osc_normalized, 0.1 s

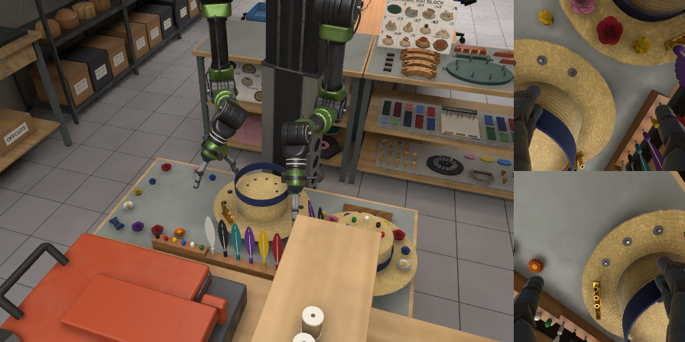R 428 -17 161, 0 -1 -100, -88 48 0, 126, tips 0 -75 146, 12 74 147, -12 73 147. L 429 277 162, 0 1 -100, 88 48 1, 126, tips 0 75 145, 12 -74 147, -12 -74 146. Base. Camera 1324 677 1086, -67 -40 -62, -51 86 -1

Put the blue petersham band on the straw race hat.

[0.002, -0.003, -0.035, 0.004, -0.004, -0.003, -1.00, 0.000, 0.000, 0.000, 0.000, 0.000, 0.000, 0.000, 0.000, 0.000, 0.003, 0.001, -0.036, 0.000, 0.000, 0.000, -1.00, 0.000, 0.000, 0.000, 0.000, 0.000, 0.000, 0.000, 0.000, 0.000, 0.000, 0.000, 0.000]
